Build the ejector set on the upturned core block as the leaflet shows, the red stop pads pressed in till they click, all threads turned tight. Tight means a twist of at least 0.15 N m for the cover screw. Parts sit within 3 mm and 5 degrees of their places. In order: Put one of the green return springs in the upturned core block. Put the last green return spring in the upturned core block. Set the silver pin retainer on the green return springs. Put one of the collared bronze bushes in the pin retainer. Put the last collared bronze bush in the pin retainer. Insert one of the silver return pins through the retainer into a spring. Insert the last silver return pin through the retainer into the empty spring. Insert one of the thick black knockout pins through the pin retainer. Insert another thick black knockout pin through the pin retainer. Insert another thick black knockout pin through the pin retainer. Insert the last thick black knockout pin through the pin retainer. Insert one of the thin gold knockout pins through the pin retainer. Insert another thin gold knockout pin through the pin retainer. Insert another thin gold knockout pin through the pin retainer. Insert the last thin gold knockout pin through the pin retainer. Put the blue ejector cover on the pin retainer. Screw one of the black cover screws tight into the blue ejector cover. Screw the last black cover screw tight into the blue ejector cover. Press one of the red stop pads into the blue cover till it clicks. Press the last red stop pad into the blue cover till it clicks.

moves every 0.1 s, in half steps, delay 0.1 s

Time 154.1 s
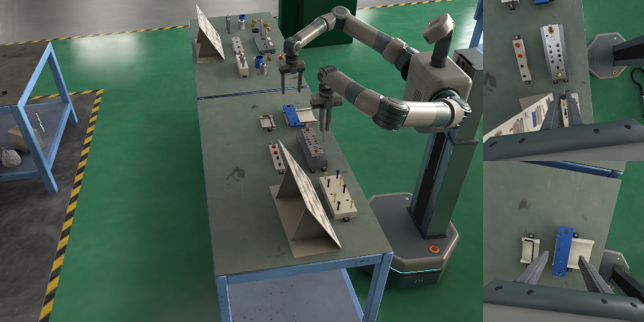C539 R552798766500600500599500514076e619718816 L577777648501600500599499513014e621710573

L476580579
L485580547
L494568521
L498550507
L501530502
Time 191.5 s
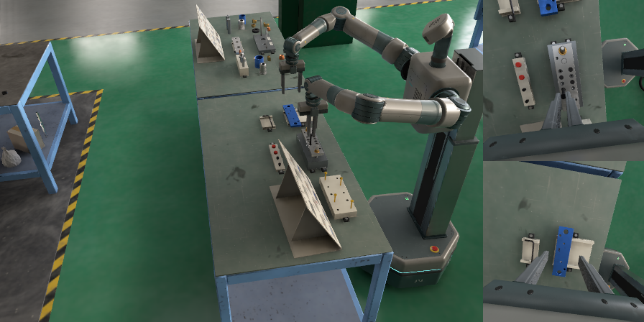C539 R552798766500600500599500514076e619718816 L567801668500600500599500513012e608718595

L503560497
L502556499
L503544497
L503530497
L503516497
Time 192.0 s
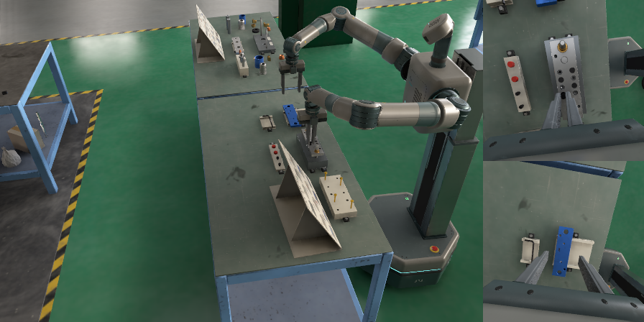C539 R552798766500600500599500514076e619718816 L567812668500600500599500513012e606725595

hold
hold
hold
L502476496500500500514
L504450489
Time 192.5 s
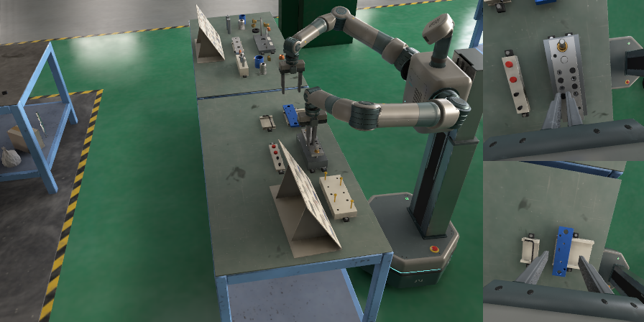C539 R552798766500600500599500514076e619718816 L567813668500600500599500513017e606726595

L509416465e522452473
L517398437
L527398400
L534416369
L540448345500500500500
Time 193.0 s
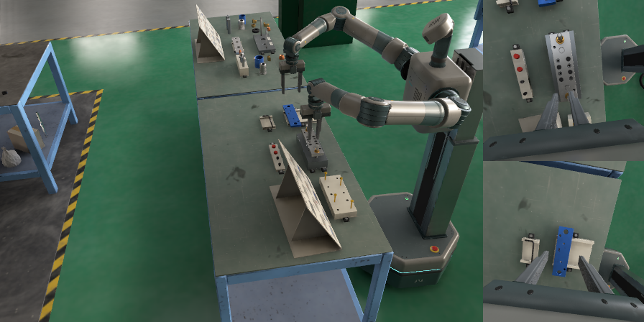C539 R552798766500600500599500514076e619718816 L569797658500600500599500513026e611717587

L539480335e578502371
L538520340e576522378
L537554354e568540393
L530584386e548552421
L521598418
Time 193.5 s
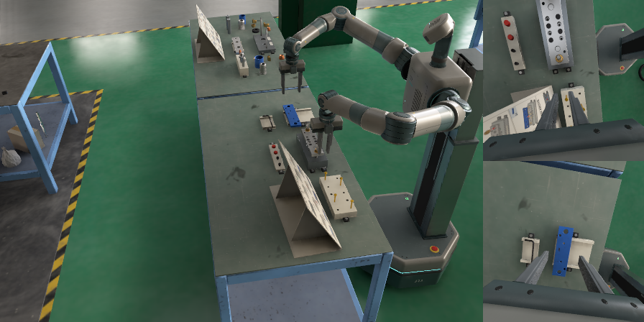C539 R552798766500600500599500514076e619718816 L576798627499600500599501513026e627718561

L513594451
L509582474
L505560490
L505542496
L502522499
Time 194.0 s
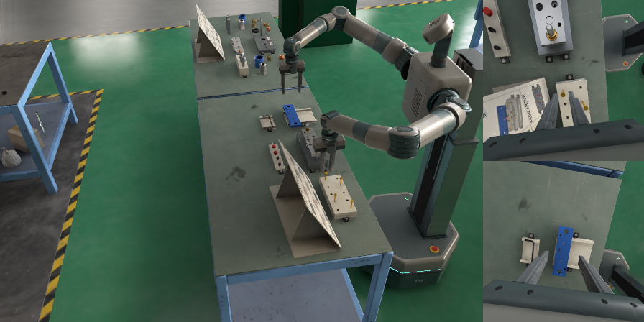C539 R552798766500600500599500514076e619718816 L579815619500600500599500513026e630727553

L503510500
hold
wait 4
L501498502
hold
hold
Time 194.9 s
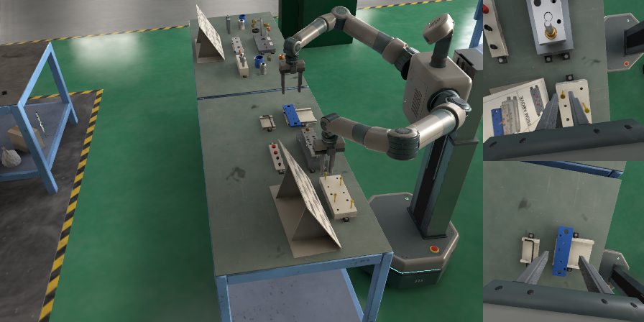C539 R552798766500600500599500514076e619718816 L579817619500600500599500513026e630729553

hold
hold
L502498499500500500474
hold
hold
hold
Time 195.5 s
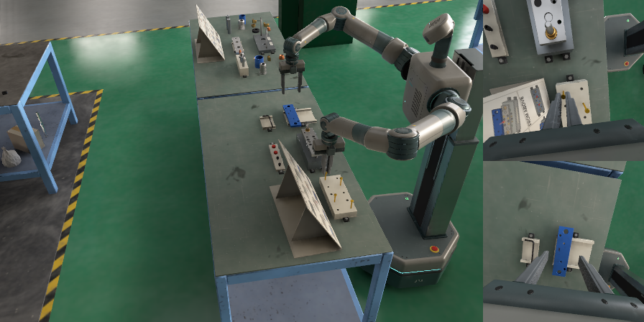C539 R552798766500600500599500514076e619718816 L578817619500600500599500513011e630729554

L503488500
L503466500
L503440500
L501418502
L499398511e505450512
L497376527e498436525
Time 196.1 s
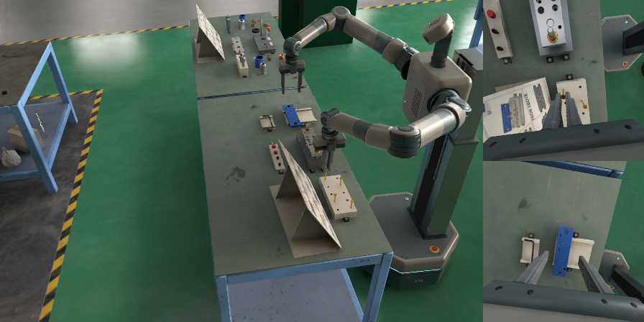C539 R552798766500600500599500514076e619718816 L579810619500600500599500513011e631726553

L492370555e482426550
L486376587
L479398619
L475428641
L473458654e428466630
